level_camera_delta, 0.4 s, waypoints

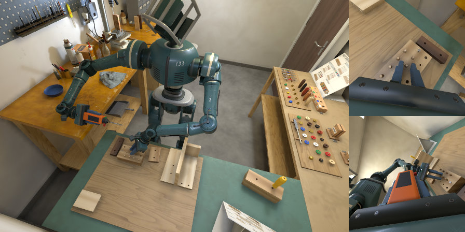R -373 708 605, 96 1 -27, -18 77 -61, 42. L -205 906 529, -59 79 -16, -25 1 97, 20. Base. Camera 978, 4 74 67, 100 -5 0

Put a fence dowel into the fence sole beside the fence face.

R500499500500500500490 L500506500500500500500 B500500500
